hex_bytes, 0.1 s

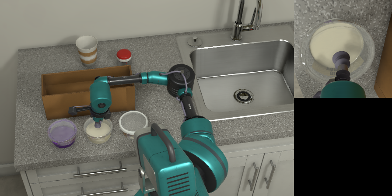R -186 1381 1140, -15 98 14, -36 -18 91, 0. Camera 1427, 0 73 68, 100 0 0

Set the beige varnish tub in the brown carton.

80C81778D800800800FFF
